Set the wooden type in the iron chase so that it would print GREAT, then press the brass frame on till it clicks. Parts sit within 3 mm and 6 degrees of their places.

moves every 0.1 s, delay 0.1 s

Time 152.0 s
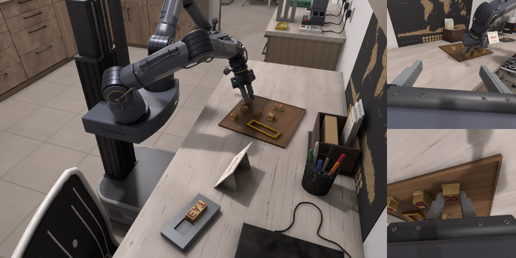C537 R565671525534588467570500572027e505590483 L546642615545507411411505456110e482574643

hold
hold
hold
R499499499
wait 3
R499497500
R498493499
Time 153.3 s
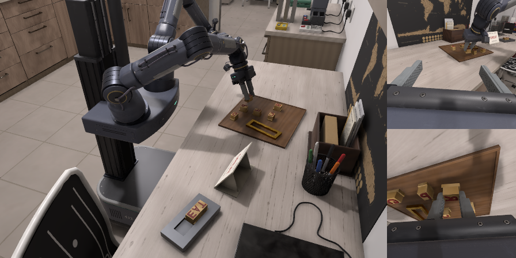C537 R563662522533588466572499569027e503585480 L546642615545507411411505456110e482574643

R480475466500510500500
R475479458501512499500
R471486451501514499500
R468491446500515500500e475482465
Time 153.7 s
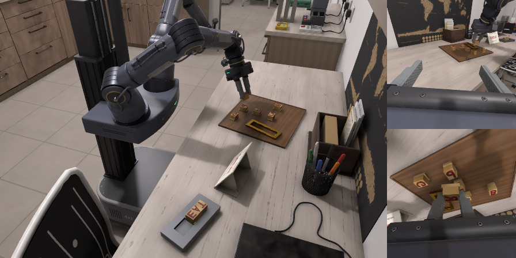C537 R553654505528588462583497556027e493575467 L546642615545507411411505456110e482574643

R467496445500515500500e473485465
R467499444500515499500e470485468
R466500443500516499500e466485470
R466500443501516499500e464485473
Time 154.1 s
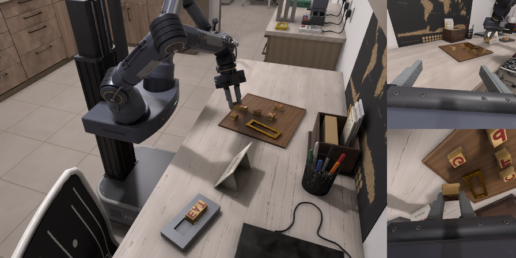C537 R539653481520588457593496536027e480569453 L546642615545507411411505456110e482574643

R467500443500515499500e463487476
R467500443500515499500
R467500442500515499500
R469499443500515499500
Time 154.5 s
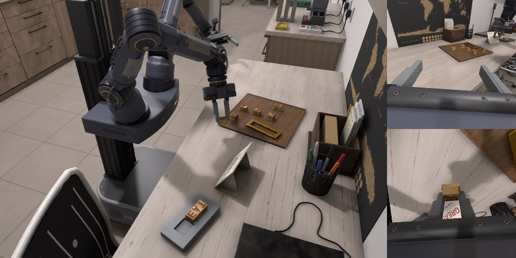C537 R525653457512588454599494514027e463563444 L546642615545507411411505456110e482574643

R470500442500515499500
R472500443500515499500
R472500441500515499500
R474499440500515499500
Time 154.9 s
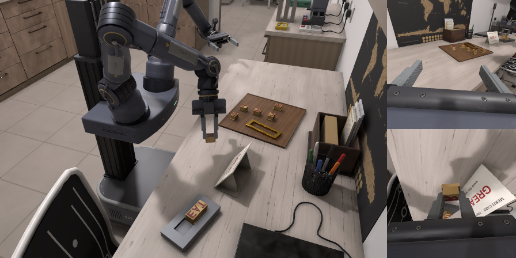C537 R511653428501588453599492488027e448559441 L546642615545507411411505456110e482574643

R477499441499515499500e481500493
R479500440499515499500
R480501438499515499500
R482501439499515499500
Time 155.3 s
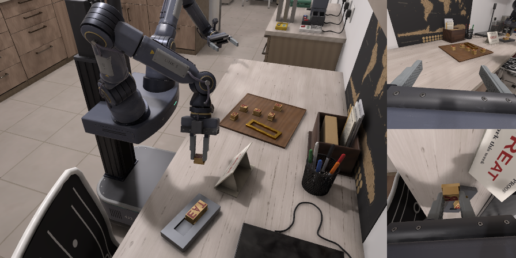C537 R502654402491588453594491466027e442560438 L546642615545507411411505456110e482574643

R485502440499514498500
R487504440499514498500
R488508444499514499500
R490511449499513499500e509521478
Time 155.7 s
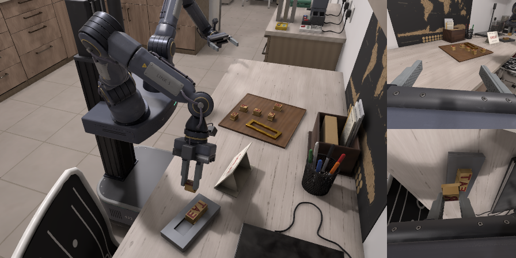C537 R497656379484588455585489449027e444565431 L546642615545507411411505456110e482574643

R493511460499511499500
R494510470499508499500
R497507483499505500500
R498504491
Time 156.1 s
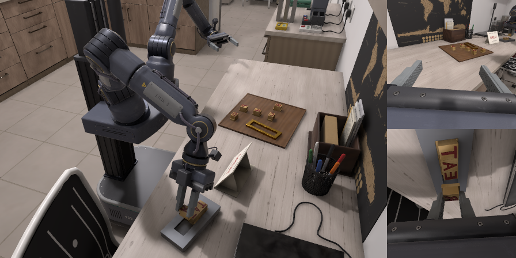C537 R495660365479587456578488438027e447572425 L546642615545507411411505456110e482574643

hold
hold
hold
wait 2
R500500501
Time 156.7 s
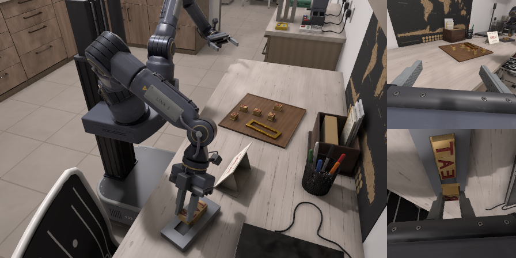C537 R495661365478587456578488438027e447573425 L546642615545507411411505456110e482574643

hold
hold
hold
R499502500500501499500
R499506500
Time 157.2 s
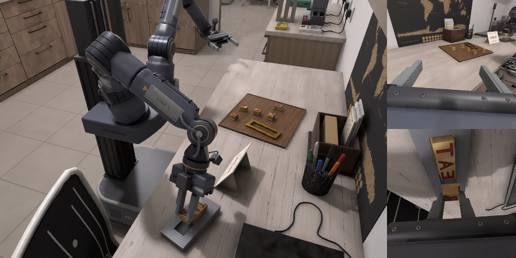C537 R495662365479587456577488438027e447573425 L546642615545507411411505456110e482574643

R499509501
R500510501
R500508501
R499507501
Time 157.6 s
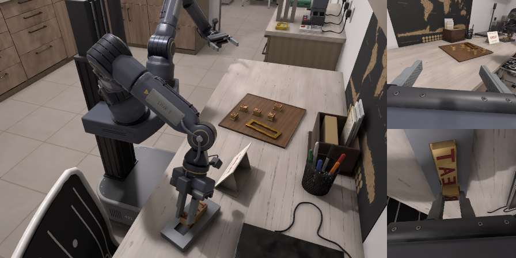C537 R495665365479587456577488438027e449574424 L546642615545507411411505456110e482574643

R499506501
R499504501
R499503501501500501500
R499503501502500502500
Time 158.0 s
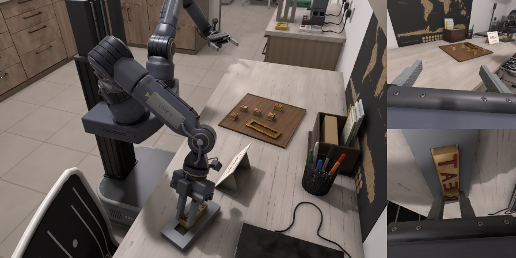C537 R495667365478588457577489438027e449575423 L546642615545507411411505456110e482574643

R500503501503500504500
R501503501504500505500
R501503501504500505500
R501502501503500504500
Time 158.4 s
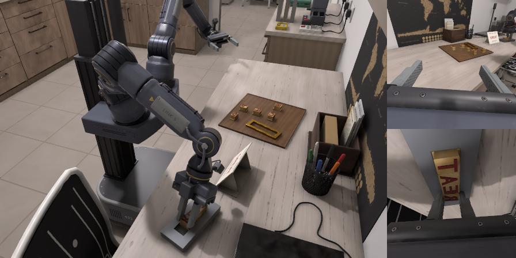C537 R496669365471588462578498437027e452579421 L546642615545507411411505456110e482574643

R501501502502500502500
hold
hold
R501501502500500500515
hold
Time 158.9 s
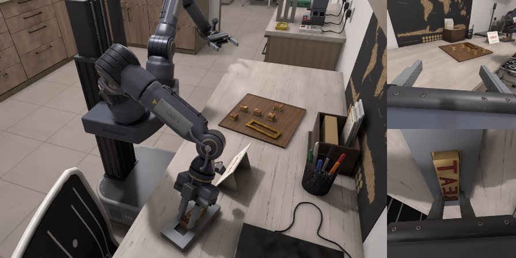C537 R496669365470588462578500437027e454580421 L546642615545507411411505456110e482574643

R501501501501500499500
hold
hold
hold
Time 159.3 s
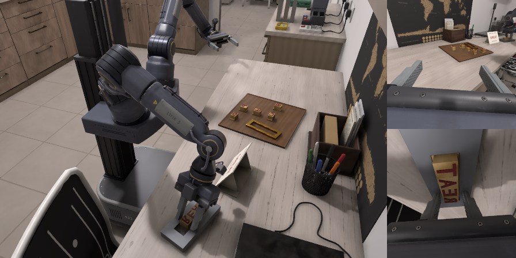C537 R496669366470588463578500437042e454580421 L546642615545507411411505456110e482574643

hold
R499499500
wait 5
R498500500
hold
R499499499
hold
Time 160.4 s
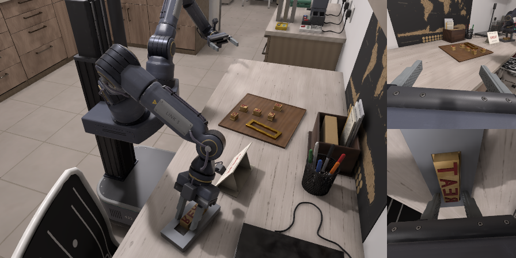C537 R496669366470588463578500437042e453580421 L546642615545507411411505456110e482574643

hold
R499498501
R499496501
R500491503
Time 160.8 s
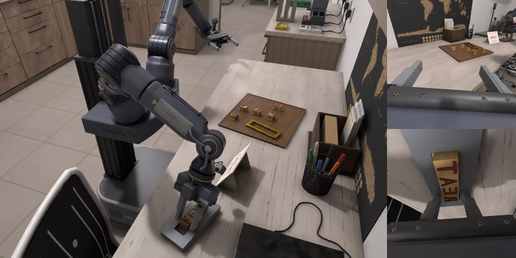C537 R496669366470588463578500437042e453579421 L546642615545507411411505456110e482574643

R501485506501502499500
R503480514502505498500
R505477523503508496500
R509477535505512495500
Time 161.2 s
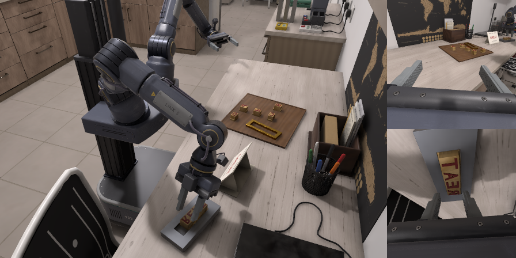C537 R497661371471590467573499432042e452575424 L546642615545507411411505456110e482574643

R511479545507515493500
R514484552507517492500e494488510
R515488556507518491500e494489509
R516493558507518490500
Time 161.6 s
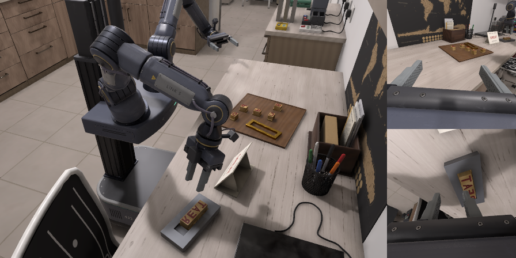C537 R504654393476596483555499416042e449569429 L546642615545507411411505456110e482574643

R517495560506518490500
R517497560505518490500
R518498561505519489500
R518500560504519488500
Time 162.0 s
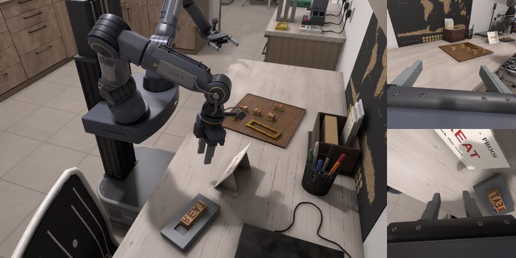C537 R511652419488599495530499404042e447563435 L546642615545507411411505456110e482574643

R518501560503518488500
R518501558502518489500
R518502558502518489500
R518502557501518488500e505494511
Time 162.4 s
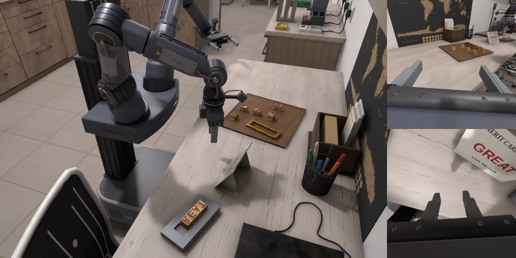C537 R521653448506600499499499400042e447559441 L546642615545507411411505456110e482574643

R518503557500518488500
R518503557499519488500
R518504555499519488500
R518505555498519488500
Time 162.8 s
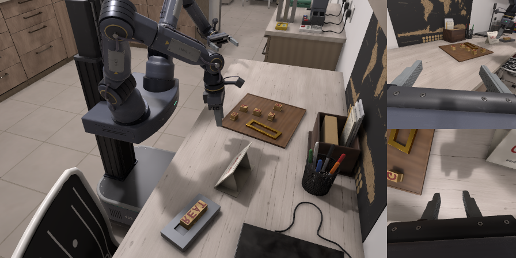C537 R529655473523597492471499404042e454557448 L546642615545507411411505456110e482574643

R518506553497518489500
R518508550496517490500
R517509545496517490500e536505535
R514509536497514491500
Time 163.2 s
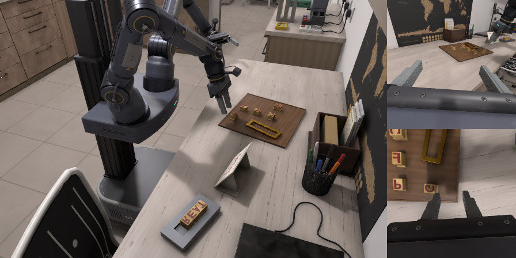C537 R536658492532593480451498413042e469557463 L546642615545507411411505455110e482574643

R510507525498510494500
R506505515499507496500
R503503508499504498500
hold
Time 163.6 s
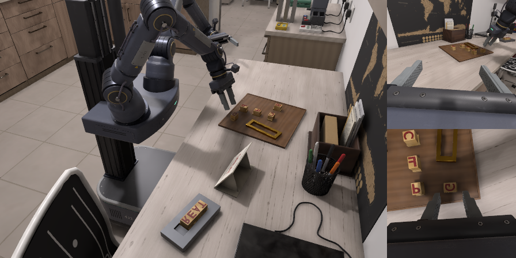C537 R540661500535590474441499419042e476559471 L546642615545507411411505456110e482574643

hold
hold
hold
R501504498
R503510497
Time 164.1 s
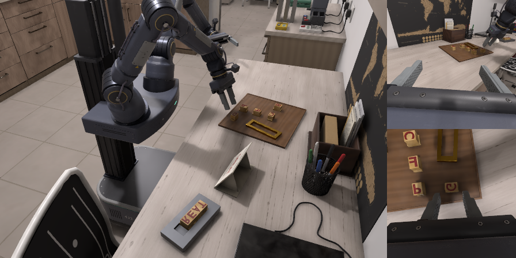C537 R540662500535590474441500419042e477560471 L546642615545507411411505456110e482574643

R505516495
R507518494
R506516494
R504511496
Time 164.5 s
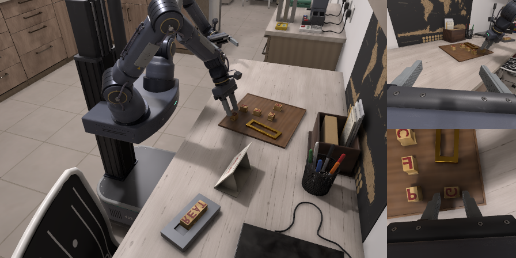C537 R543670497535590474441499419042e482563472 L546642615545507411411505456110e482574643

R501505498
hold
R499499499
R499499499501500500460
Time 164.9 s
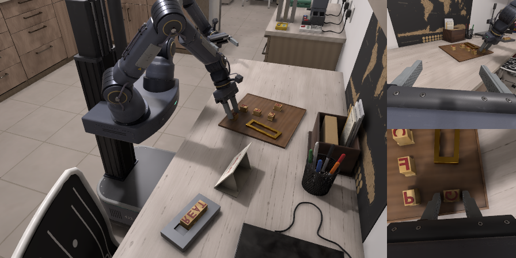C537 R544671497535590474441499419042e483564473 L546642615545507411411505456110e482574643

R499500499501500500460
R499499500500500500460
R499499500500500500466
hold
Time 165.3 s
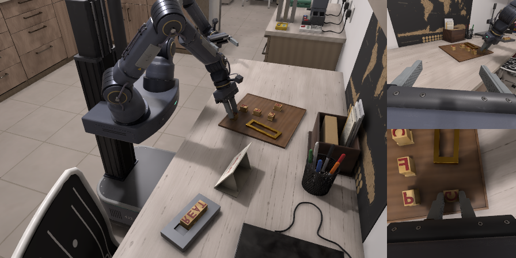C537 R544671497535590474441500419027e483564472 L546642615545507411411505456110e482574643

hold
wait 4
R499497500
R499494499
R498488497
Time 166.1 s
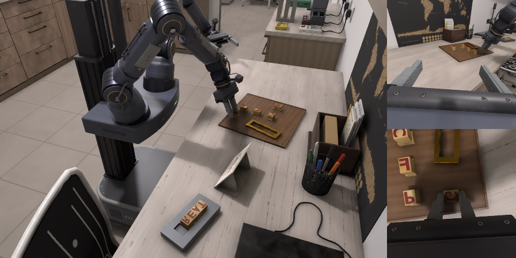C537 R544670497535590474441500419027e482563472 L546642615545507411411505456110e482574643

R497481494
R495475488500498500500
R492472481500497500500
R488472470500496501500
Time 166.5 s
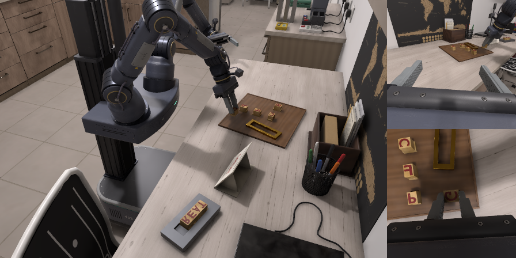C537 R542660492536590475443500418027e474559467 L546642615545507411411505456110e482574643

R485475461500494502500
R482481453501493503500
R480487449501492503500
R479492447501490503500
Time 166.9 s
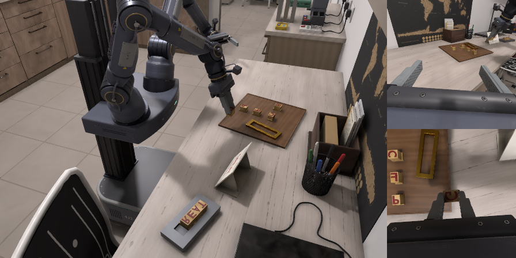C537 R535651473535592480452499412027e456554456 L546642615545507411411505456110e482574643

R479495446501489504500
R478496445500489504500
R479496446500488503500
R479497445500486503500
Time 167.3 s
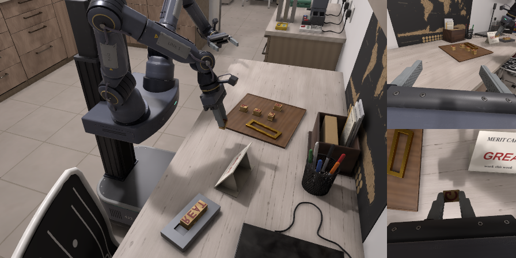C537 R525649447533594488470498405027e441553450 L546642615545507411411505456110e482574643

R478498444499485502500
R478499444499483501500
R478499444498482501500
R479500445498482500500e489506488
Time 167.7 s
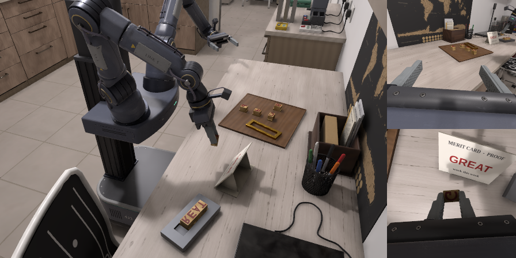C537 R517649425533594494491497400027e433554447 L546642615545507411411505456110e482574643

R480501446498481498500
R479502444498480497500
R479503445498479497500
R479504446499478496500
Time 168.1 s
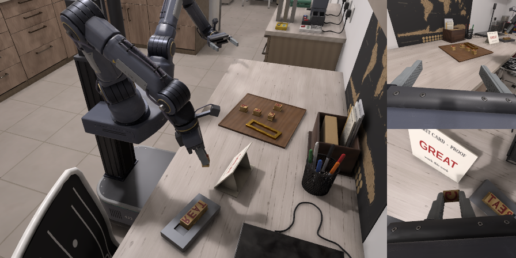C537 R507650399537593504524495403027e430558439 L546642615545507411411505456110e482574643

R479505446499476496500
R480508448498476496500
R480510449498475496500
R481513453499476496500
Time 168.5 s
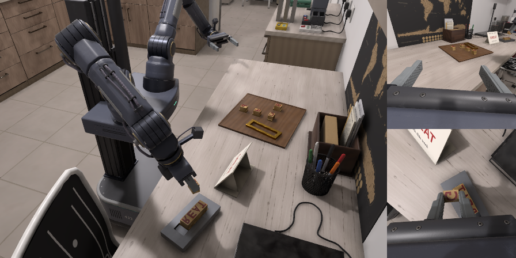C537 R500653379539591515552492415027e429570425 L546642615545507411411505456110e482574643

R483515457499477496500
R486515465499481497500
R489513475499485498500
R494508485499490499500
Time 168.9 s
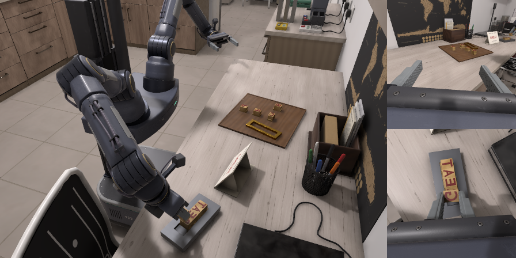C537 R493660364537589526574488434027e431587412 L546642615545507411411505456110e482574643

R496504492499495500500
R498501497
hold
R499499501500500500500
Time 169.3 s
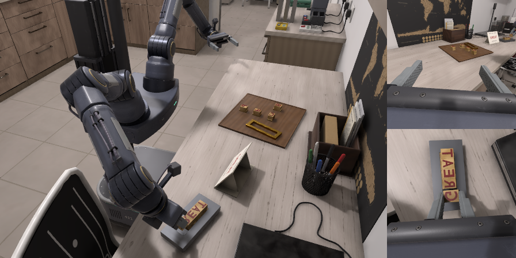C537 R492661362536589527577488438027e432590411 L546642615545507411411505456110e482574643

hold
R500499500
R500502500
R500506501
R500508502
R501508502
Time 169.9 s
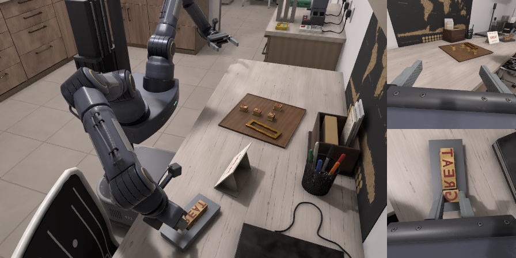C537 R493663362536589528577488438027e432591410 L546642615545507411411505456110e482574643

R501508502
R500507503500499500500
R499505502
R499504501
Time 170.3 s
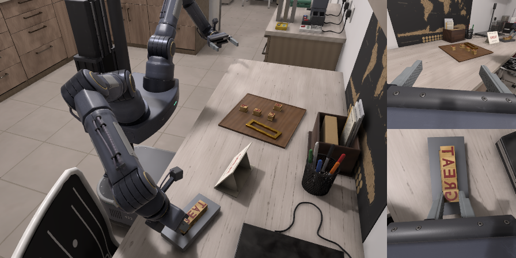C537 R493666363536589528578488438027e432592410 L546642615545507411411505456110e482574643

R499504501501500500500
R499503501502500501500
R500503500503500504500
R500503500504500506500
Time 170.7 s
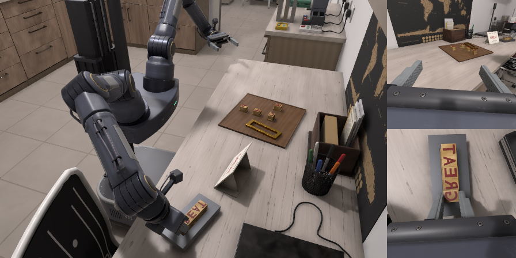C537 R493668363534589529578491438027e434594409 L546642615545507411411505456110e482574643

R500502500504500505500
R500501500503500504500
hold
hold
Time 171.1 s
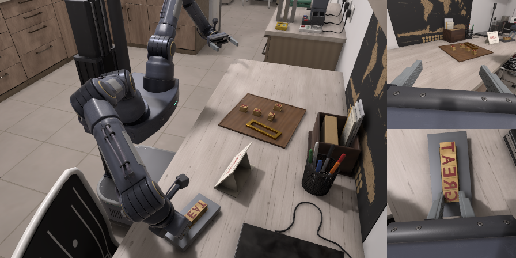C537 R493669362527590534578500438027e438598408 L546642615545507411411505456110e482574643

R499500500500500500500
hold
hold
R499500501500500500515
